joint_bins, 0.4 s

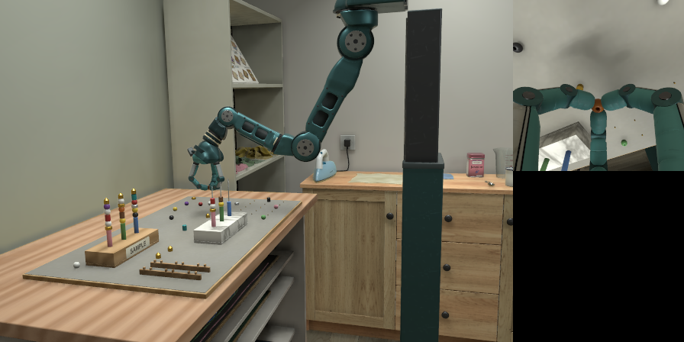R joints -8 20 98 15 -81 159, 534 94 92, 0 -1 -100, -85 -53 0, 10, tips 0 -14 136, 11 6 136, -11 6 136. Torso joints 763. Base. Camera -104 1545 405, 31 -94 -16, -95 -31 -3

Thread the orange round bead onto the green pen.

93 128 164 134 92 129 0 128 128 128 128 128 128 128 128 128 128 128 128 128
